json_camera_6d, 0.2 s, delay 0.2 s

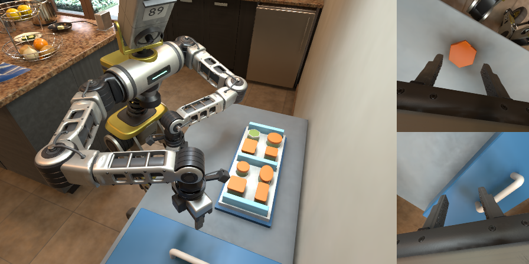R -17 223 646, 0 74 68, 57 55 -61, 55. L -82 122 922, 1 74 68, 16 -67 73, 69. Base. Camera 767, 0 -74 -68
{"right": {"position": [-0.017, 0.223, 0.646], "rotation": [0.820, -0.387, 0.421, 0.572, 0.554, -0.605], "gripper": 0.055}, "left": {"position": [-0.082, 0.122, 0.922], "rotation": [-0.988, -0.099, 0.120, 0.155, -0.668, 0.728], "gripper": 0.069}, "base": [0.000, 0.000, 0.000]}

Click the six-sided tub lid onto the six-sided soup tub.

{"right": {"position": [-0.017, 0.224, 0.646], "rotation": [0.820, -0.387, 0.421, 0.572, 0.555, -0.604], "gripper": 0.055}, "left": {"position": [-0.085, 0.151, 0.947], "rotation": [-0.989, -0.094, 0.113, 0.146, -0.670, 0.728], "gripper": 0.069}, "base": [0.000, 0.000, 0.000]}
